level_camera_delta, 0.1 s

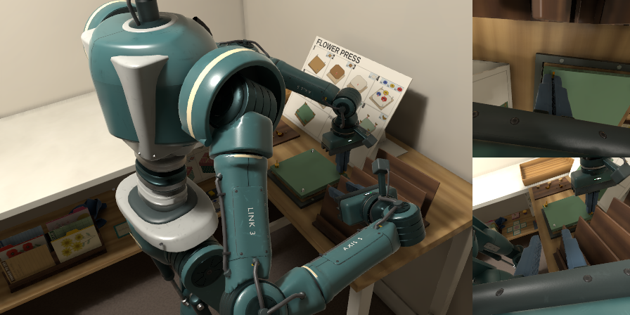R 181 609 675, -29 38 88, 95 -1 32, 32. L 236 734 908, 1 100 0, -93 1 -37, 2. Base. Camera 793, -5 60 80, 100 9 0

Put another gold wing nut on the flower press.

R500500500 L499502501500486501535 B500500500
